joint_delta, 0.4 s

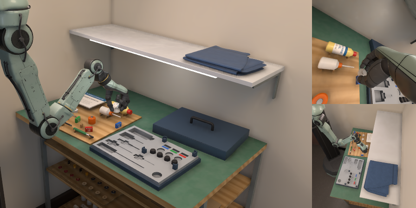R joints -45 10 124 -15 -99 15, 454 326 906, 1 -4 -100, 92 39 -1, 25, tips 20 33 148, 30 77 150, 8 78 150, -14 52 67. Torso joints 611. Base. Camera 467 -1253 1625, 11 91 -40, 99 -9 6

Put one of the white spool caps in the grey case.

R616501498503506461485t501509497i500496499m500495498r500500500 B500500500
